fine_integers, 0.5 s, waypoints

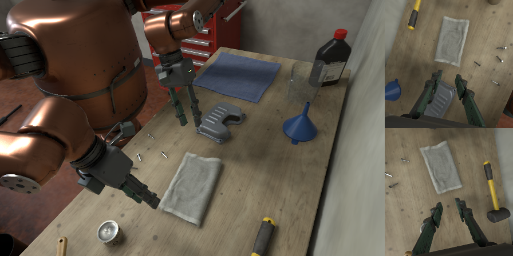R 517 -377 1043, 26 14 -96, 97 -2 26, 40. L 499 -100 1043, 26 -17 -95, -97 -2 -26, 41. Camera 777 -535 1533, -37 59 -72, 89 44 -10
51691,-37748,104350,21430,21358,4305,3961,49865,-10043,104297,-21516,21500,-4726,4051

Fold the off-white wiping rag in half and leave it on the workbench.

done
